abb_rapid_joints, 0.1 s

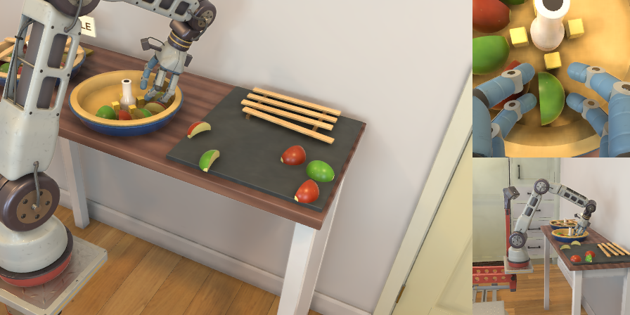R joints 14 19 98 17 83 -66, 770 -34 47, -25 37 -90, 69 72 10, 33, tips 19 -24 147, 18 25 147, -18 25 146, -18 -25 147. Torso joints 199. Base. Camera -177 -669 683, 75 30 -60, 42 -91 7
MoveAbsJ [13.8,18.8,98.3,17.5,83.4,-66.4], vmax, fine, tool0;
g_MoveTo 32.8;
Set_thumb [18.9,-24.2,146.6];
Set_index [18.4,24.6,146.7];
Set_middle [-18.4,24.6,146.4];
Set_ring [-18.4,-25.0,146.8];
Set_torso [198.8];
Set_base [0.0,0.0,0.0];

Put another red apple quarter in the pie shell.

MoveAbsJ [14.2,17.8,96.3,17.1,86.4,-66.3], vmax, fine, tool0;
g_MoveTo 38.4;
Set_thumb [18.9,-28.2,146.6];
Set_index [18.4,27.6,146.7];
Set_middle [-18.4,27.6,146.4];
Set_ring [-18.4,-28.0,146.9];
Set_base [0.0,-0.1,0.0];
